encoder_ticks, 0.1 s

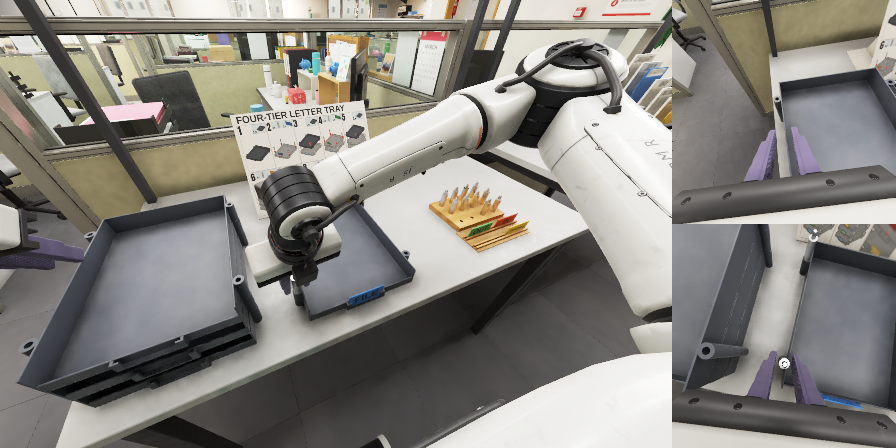R joints 110 24 -108 119 -97 72 89, 426 -52 69, 31 4 -95, 12 -99 0, 28. L joints 129 63 -121 117 -103 65 58, 541 302 168, 59 2 -81, 3 -100 0, 28. Torso joints 259. Base. Head -21 41. Camera 149 -30 456, 70 -27 -66, -36 -93 0
3296,2324,823,3397,942,2868,3057,28,3512,2767,666,3379,872,2782,2707,28,259,0,0,2048,1808,2515

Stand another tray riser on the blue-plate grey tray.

3308,2329,834,3422,953,2880,3073,28,3513,2768,666,3379,872,2783,2707,28,259,0,0,2048,1807,2515
